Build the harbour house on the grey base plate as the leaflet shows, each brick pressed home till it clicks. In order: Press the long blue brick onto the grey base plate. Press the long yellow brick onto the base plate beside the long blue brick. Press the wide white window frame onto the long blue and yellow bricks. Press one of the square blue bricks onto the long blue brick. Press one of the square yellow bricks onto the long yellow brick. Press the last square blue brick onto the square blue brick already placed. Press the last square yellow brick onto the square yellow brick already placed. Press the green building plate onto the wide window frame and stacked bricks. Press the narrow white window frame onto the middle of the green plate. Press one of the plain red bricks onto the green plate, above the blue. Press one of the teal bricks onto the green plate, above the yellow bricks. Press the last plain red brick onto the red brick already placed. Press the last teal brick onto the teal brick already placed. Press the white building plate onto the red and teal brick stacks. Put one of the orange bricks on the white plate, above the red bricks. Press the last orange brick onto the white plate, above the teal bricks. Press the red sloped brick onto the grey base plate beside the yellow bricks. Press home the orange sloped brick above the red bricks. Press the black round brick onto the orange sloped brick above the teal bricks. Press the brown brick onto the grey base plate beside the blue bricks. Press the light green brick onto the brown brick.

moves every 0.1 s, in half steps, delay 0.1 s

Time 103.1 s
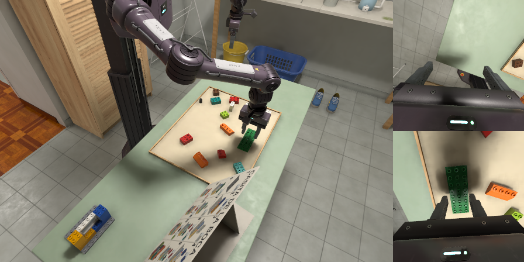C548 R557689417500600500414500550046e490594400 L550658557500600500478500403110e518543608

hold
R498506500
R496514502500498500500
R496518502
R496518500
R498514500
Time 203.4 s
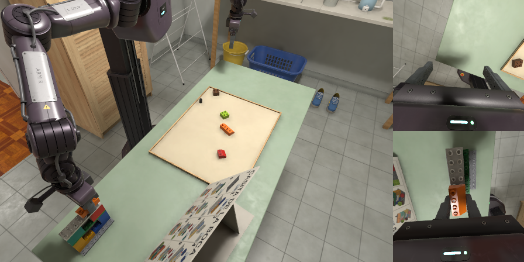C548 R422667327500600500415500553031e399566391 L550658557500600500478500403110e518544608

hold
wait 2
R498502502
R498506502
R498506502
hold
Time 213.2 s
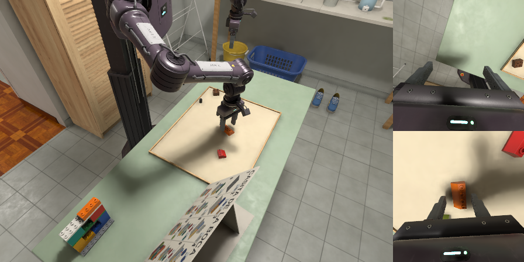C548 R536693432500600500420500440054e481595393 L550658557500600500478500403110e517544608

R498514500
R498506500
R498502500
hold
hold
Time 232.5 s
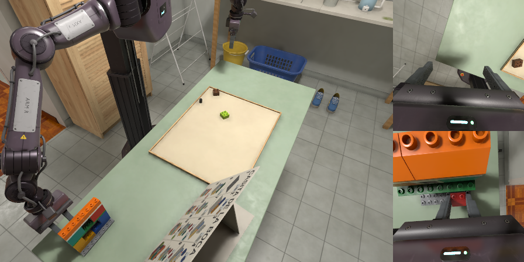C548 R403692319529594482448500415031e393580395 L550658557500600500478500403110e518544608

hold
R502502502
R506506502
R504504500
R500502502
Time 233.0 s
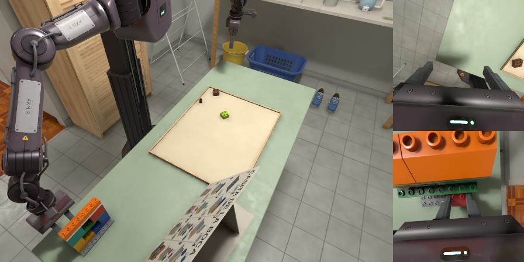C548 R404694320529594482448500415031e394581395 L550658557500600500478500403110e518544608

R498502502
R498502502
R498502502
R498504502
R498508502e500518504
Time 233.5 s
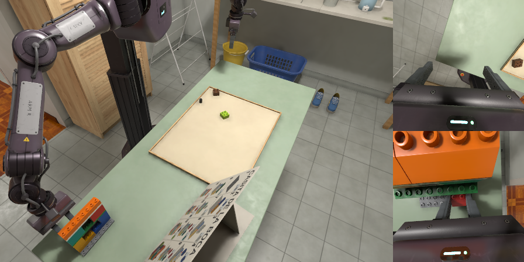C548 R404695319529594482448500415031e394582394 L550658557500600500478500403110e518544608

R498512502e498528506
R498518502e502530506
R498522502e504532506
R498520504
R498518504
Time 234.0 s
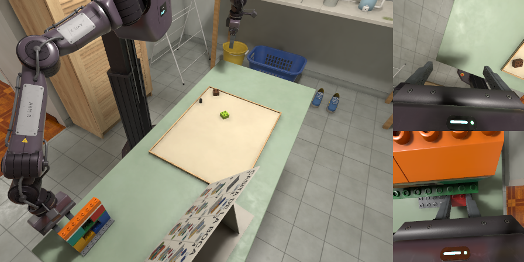C548 R404695319530594481448499415031e394588396 L550658558500600500478500403110e518544608

R498512504
R498504502
hold
hold
R500502504
hold
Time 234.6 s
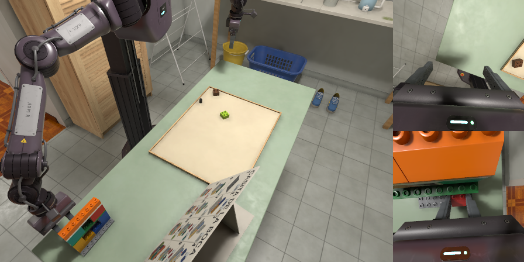C548 R404696319529594482448500415031e393587396 L550658557500600500478500403110e518544608

hold
R498498502500500500500
hold
hold
hold
R500498502500500500515
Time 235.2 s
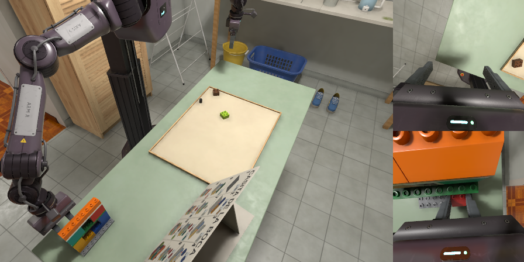C548 R404696319529594482448500415031e393587396 L550658557500600500478500403110e518544608

hold
hold
hold
hold
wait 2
R492484507
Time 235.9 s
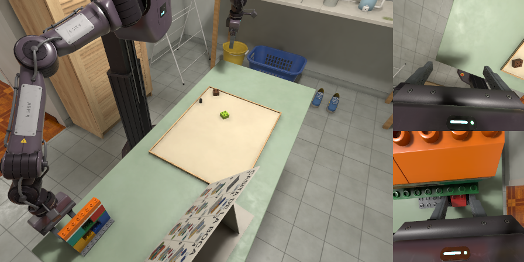C548 R404696319529594482448500415046e393587396 L550658557500600500478500403110e518544608

R487466511502502500500
R481450513504516502500
R479438514504534506500
R481436513507548510500
R485442511509556509500
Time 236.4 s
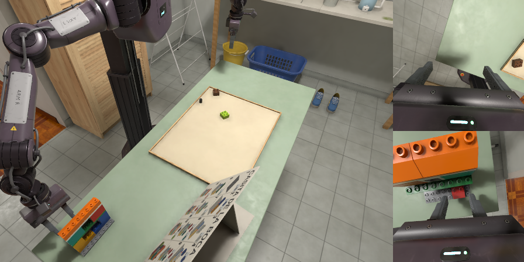C548 R400684322523595480433500426046e385577402 L550658557500600500478500403110e518544608

R491448511511560507500e483488515
R495450510511560507500e491492511
R501452512512560505500e498492500
R507452514514560503500
R519456513514560501500
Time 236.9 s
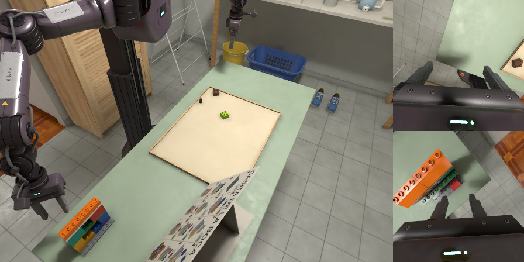C548 R399670325505598483403500474046e383574405 L550658557500600500478500403110e518545608

R531462512514560501500
R539472509514560501500e532480468
R543480507514558499500e539468463
R545486507512554497500e536472469
R545490507510548495500e534476473
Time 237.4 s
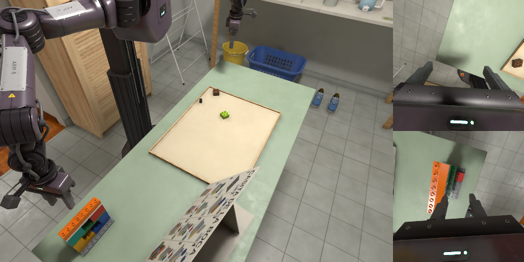C548 R408662326498600494403500525046e389570398 L550658557500600500478500403110e518544608

R546492505506534496500e532484476
R546494505504522498500e525490482
R538500505502512498500e521498484
R524506502
R512506501500500500500
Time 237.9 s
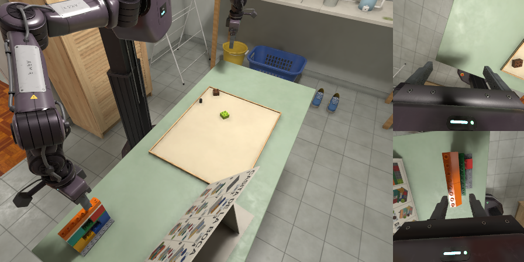C548 R420661327500600500415500553046e396566393 L550658557500600500478500403110e518544608

hold
hold
hold
R498510502
R498524502
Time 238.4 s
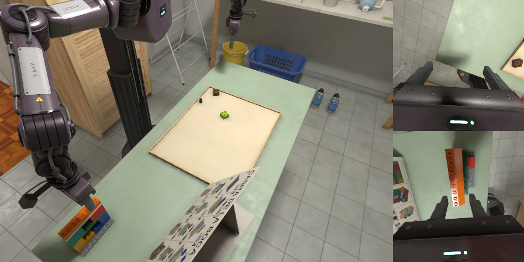C548 R422662327500600500415500553046e398566392 L550658557500600500478500403110e518544608

R500532502
R500532500
R498522502
R498512504
R498504504
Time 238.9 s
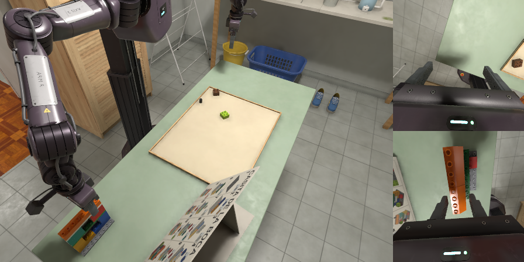C548 R422670327500600500415500553046e399568391 L550658557500600500478500403110e518544608

R500500502
hold
hold
hold
R496498502500500500460
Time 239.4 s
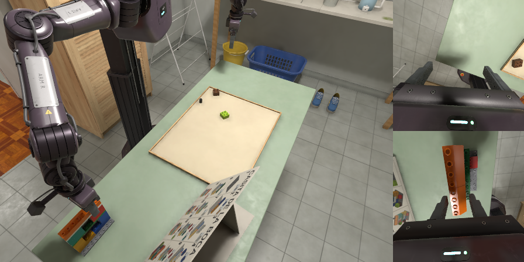C548 R422670327500600500415500553046e400568390 L550658557500600500478500403110e518544608

R496498502500500500460
R498498502500500500460
hold
R498498502500500500461
hold
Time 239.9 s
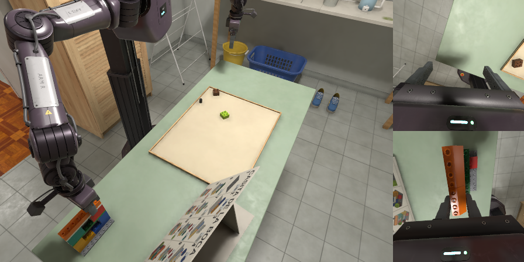C548 R422670327500600500415500552031e400568390 L550658557500600500478500403110e518544608

hold
R498496502
R498494502
R498492502
hold
R500494504498500500500
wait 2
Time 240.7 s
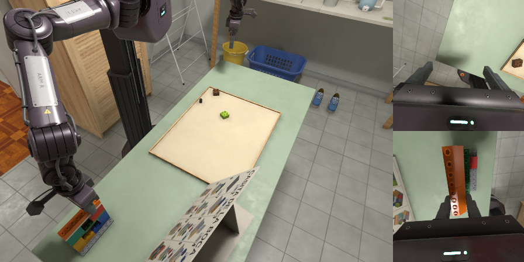C548 R422670327500600500415500553031e399568391 L550658557500600500478500403110e518544608

hold
R498500502
R498502502
R498502502
R498502502
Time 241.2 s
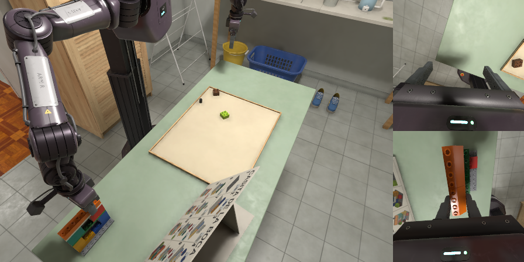C548 R422670327500600500415500552031e399568391 L550658557500600500478500403110e518544608

R498504502
R498506502
R498512502
R498516502
hold
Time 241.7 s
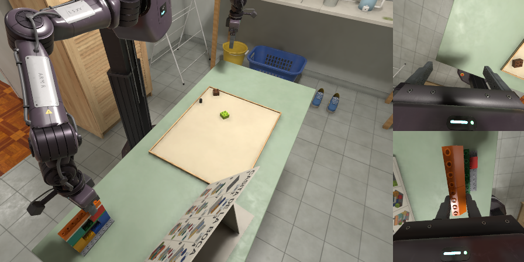C548 R422670327500600500415500553031e400568390 L550658558500600500478500403110e518544608

hold
R498508502
R498502502
R498500502
hold
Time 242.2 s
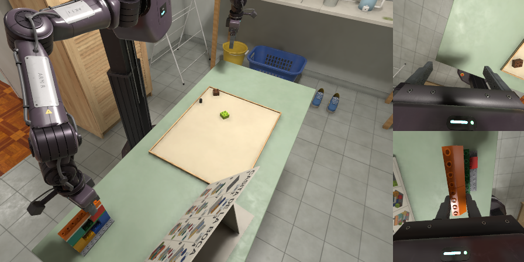C548 R422670327500600500415500553031e400568390 L550658557500600500478500403110e518544608

R498500504
hold
hold
R498500504500500500513
hold
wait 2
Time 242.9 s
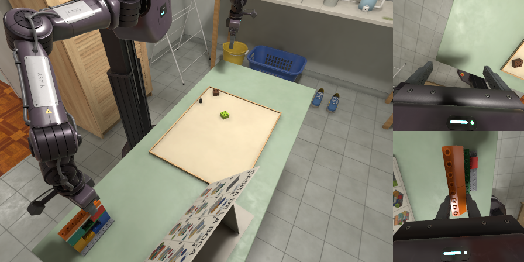C548 R422671327500600500415500553037e399568391 L550658557500600500478500403110e518544608

hold
hold
R500494502
R500476502
R501458508
R515454535e473490520
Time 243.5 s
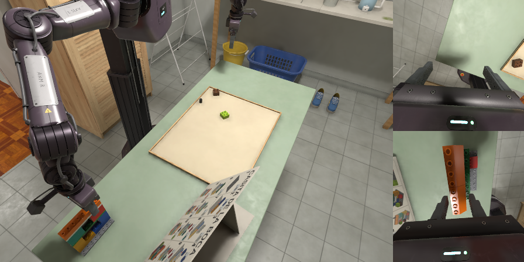C548 R422669327500600500415500553044e399567391 L550658557500600500478500403110e518544608

R533462566e466480529
R547478591e468476530
R554494606e468488530
R558504608
R558512608
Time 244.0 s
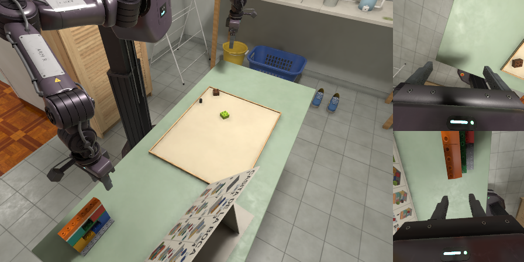C548 R432661346500600499415500553044e390563399 L550658557500600500478500403110e518544608

R556516608502500500500
R556516606e496512500
R556514606e502516494
R558514608e515514483
R558516608e526516472
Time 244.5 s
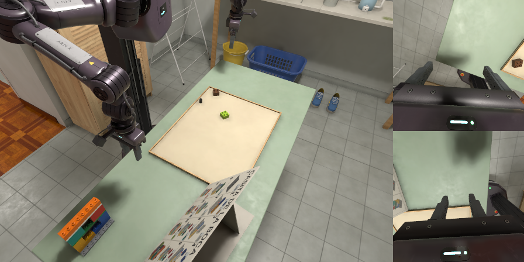C548 R450666378500600500415500553044e388565400 L550658557500600500478500403110e518544608

R558516606
R556516606
R556514606
R556514606
R556516608
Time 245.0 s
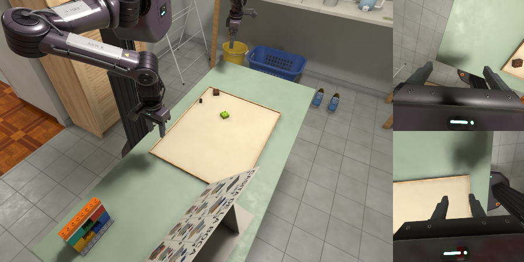C548 R467670408500600500415500553044e406570386 L550658557500600500478500403110e518544608

R556516608
R556516608
R558516606e679546485
R558514606e687536508
R558514606
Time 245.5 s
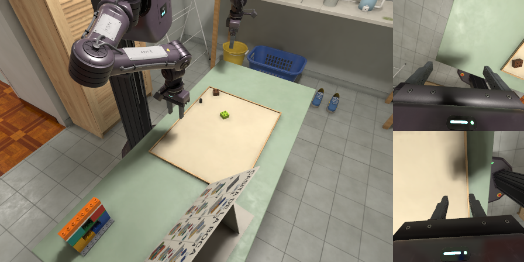C548 R482674434500600500415500553044e441581378 L550658557500600500478500403110e518544608

R556516610e677524561
R554518610e670496580
R554518602e641494592
R547520591e600510585
R538520579e570522575
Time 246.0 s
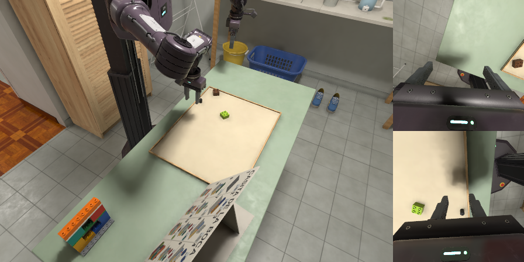C548 R499680466500600499415500553044e493586400 L551658558500600500478500403110e518544608

R531522564e549522561
R524524548
R514522529
R507520516
R502510506
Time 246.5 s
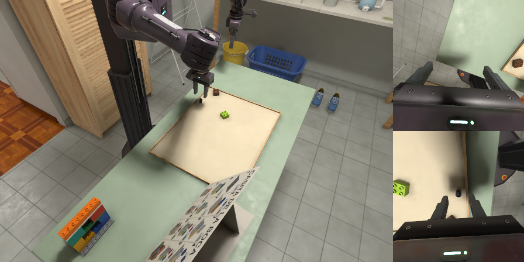C548 R507687480500600500415500553044e501591412 L551658558500600500478500403110e518544608

hold
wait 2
R498500498
R498500496
hold
hold
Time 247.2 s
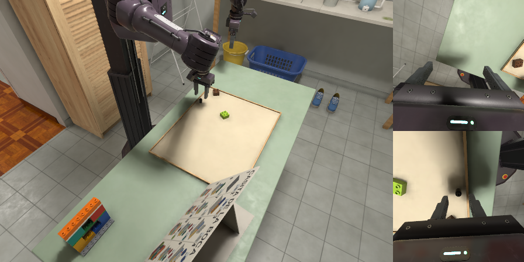C548 R507688480500600500415500553044e501591412 L551658558500600500478500403110e518544608

hold
R498510498500500500494
R498524498
R496530498
R498528498
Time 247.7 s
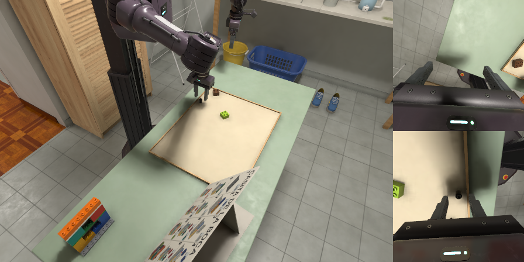C548 R507691480500600500415500553044e501593412 L550658558500600500478500403110e518544608

R498520498
R498512498
R498506500
hold
hold
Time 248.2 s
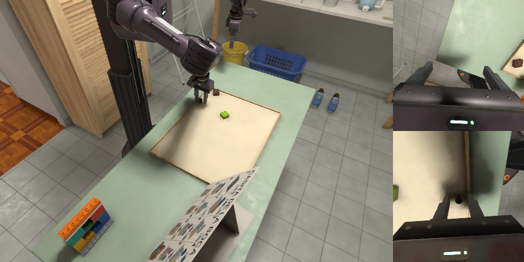C548 R507696480500600500415500553038e501596413 L550658558500600500478500403110e518544608

hold
R498500498500500500462
hold
hold
hold
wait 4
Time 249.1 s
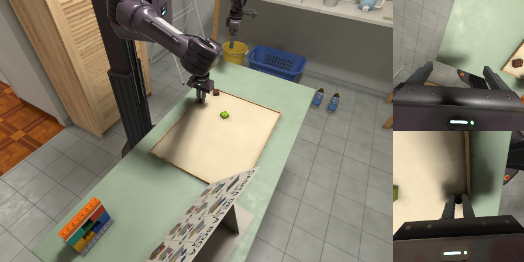C548 R507696480500600500415500553015e501596413 L551658558500600500478500403110e518544608

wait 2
R493478492
R487458481
R475452456e477464454
R461456429e455460431
R449460407e428460413
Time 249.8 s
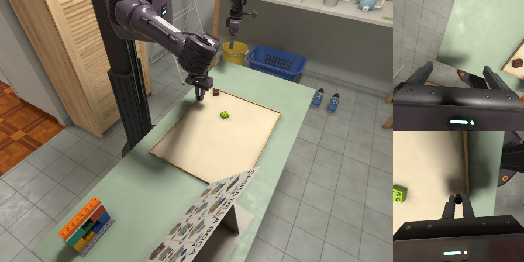C548 R503687473500600500415500553015e495589402 L551658558500600500478500403110e518544608

R442466396e401462407
R440472392e377466413
R440476392e356468422
R440478394
R442478398
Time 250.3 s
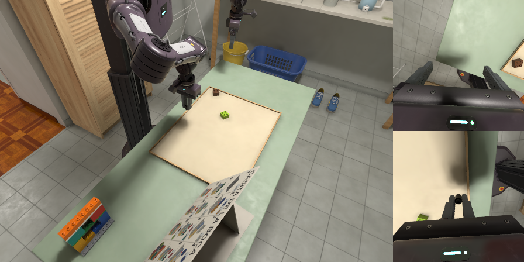C548 R488679444500600500415500552015e457579380 L550658557500600500478500403110e517544608

R442478398
R442478398
R440480396
R440480394
R440478394
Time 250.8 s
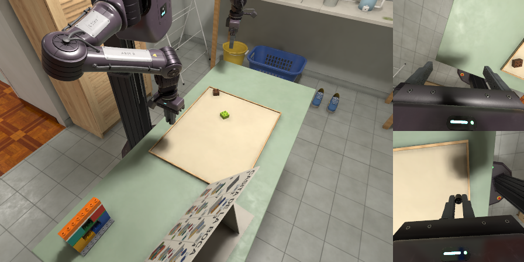C548 R473674418500600500415500553015e415577382 L550658557500600500478500403110e518544608

R440478394e408470557 Le502500500
R440478394e433460549
R440476392e457460539
R440478392e470462530
R442478394e481478521
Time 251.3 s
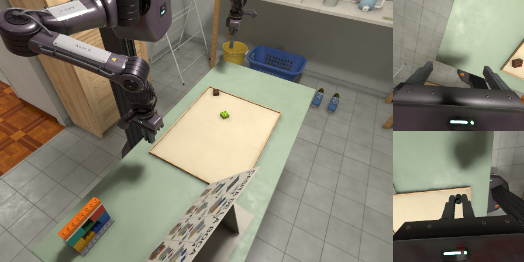C548 R457667388500600500415500553015e390569398 L550658557500600500478500403110e518544608

R442476394e491482513
R440476396e502468504
R440476396
R440478396
R442478394
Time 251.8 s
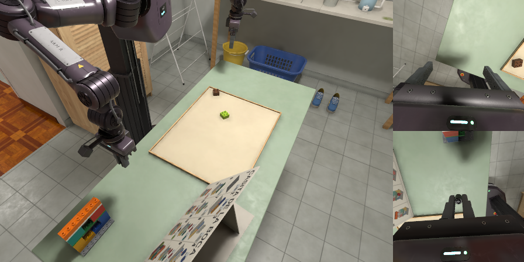C548 R440661359500600500415500553015e388562401 L550658557500600500478500403110e518545608

R442478394
R440480396e534506469
R440484398
R445490406
R452496415498500500500
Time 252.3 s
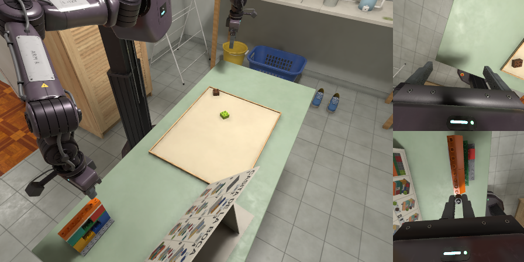C548 R424656329500600501415500553015e397561393 L550658557500600500478500403110e518544608

R461504431
R468514448
R478520468
R487520483
R494512494
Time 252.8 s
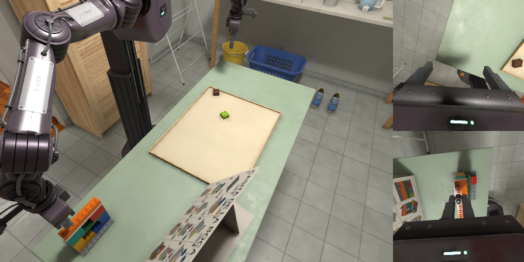C548 R414660311500600500415500552015e414569383 L550658557500600500478500403110e518545608

hold
hold
hold
hold
hold
R500500504
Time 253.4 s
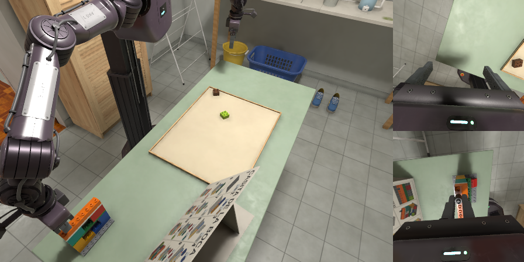C548 R414661310500600500415500552015e415569383 L550658557500600500478500403110e518545608

R500498506
R498498506
hold
hold
R498502504
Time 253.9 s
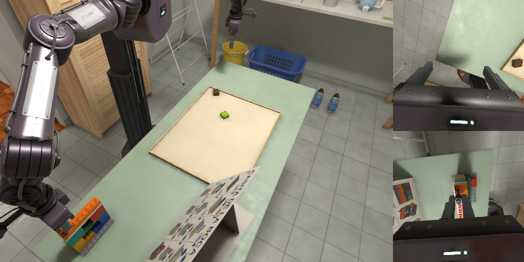C548 R414661311500600500415500553015e414569383 L550658557500600500478500403110e518545608

R500506504
R500506502
R498504504
R498502504
R498502502
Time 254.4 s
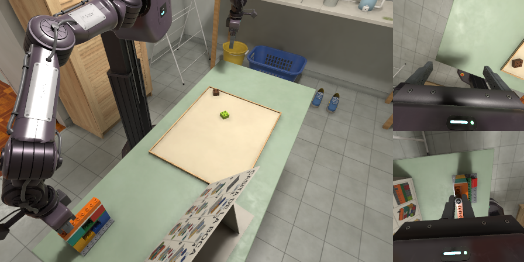C548 R414663311500600500415500552015e414569383 L550658557500600500478500403110e518545608

R498506502
R498508502
R498508502
R498508502
hold
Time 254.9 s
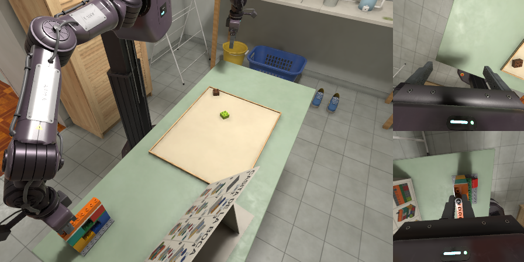C548 R414664311500600500415500553015e414570383 L550658557500600500478500403110e518544608

hold
R498502502
R498500502
R498498502
hold
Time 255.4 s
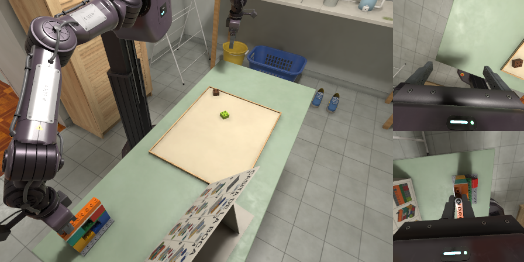C548 R414664311500600500415500553015e414570383 L550658557500600500478500403110e518544608

hold
R498498504500500500539
hold
hold
hold
hold
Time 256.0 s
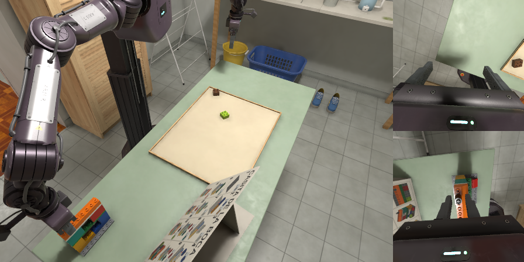C548 R414664311500600500415500553043e414569383 L550658557500600500478500403110e518545608

hold
R500494504
R502478506
R505462514
R523466540500498500500
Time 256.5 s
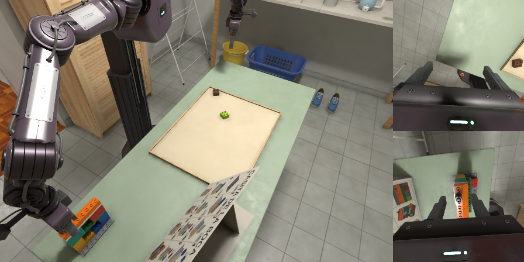C548 R415662311500600500415500552054e414569383 L550658557500600500478500403110e518545608

R543482567498494500500e434476535
R556498584498490500500
R565510596498484500500
R569520599498476500500
R567524599496468502500
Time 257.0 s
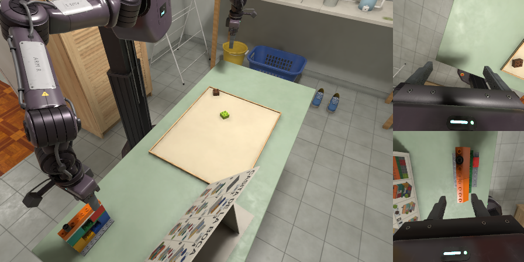C548 R427659329499600498411500546054e398562393 L550658557500600500478500403110e518545608

R567524599496462502500e477498518
R565524600496460500500e485504511
R565524600494458500500e494500504
R564524602494456500500e502498498
R564522602494456498500e509506491
